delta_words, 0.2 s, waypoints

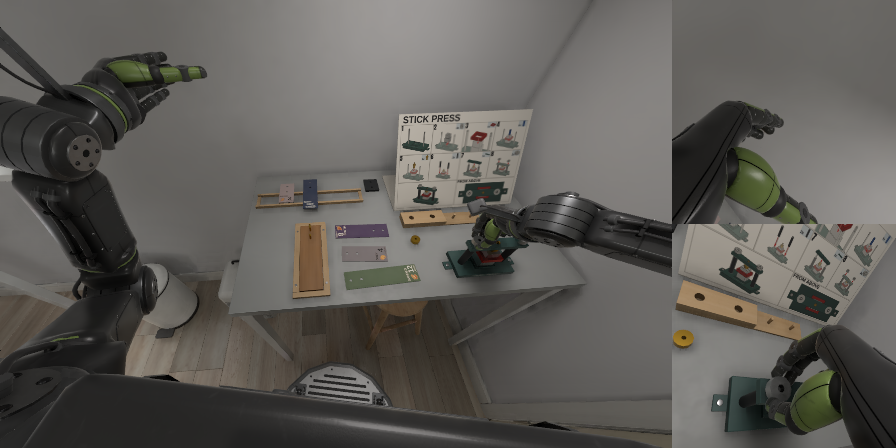R 352 450 318, 0 100 0, 35 0 94, 19, tips 15 28 124, 23 62 125, 6 63 125, -10 43 56, -22 42 51. L -252 118 421, 61 5 79, 79 -4 -61, 96, tips 15 12 123, 21 -106 124, 4 -106 125, -13 -107 122, -28 -104 102. Base. Camera 575, 0 77 63, 100 0 0

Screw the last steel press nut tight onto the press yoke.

R right 1 away 1 cw 27 close 15t501519494i499492498m500490496r500500500l500500500 L right 0 tipaway 0
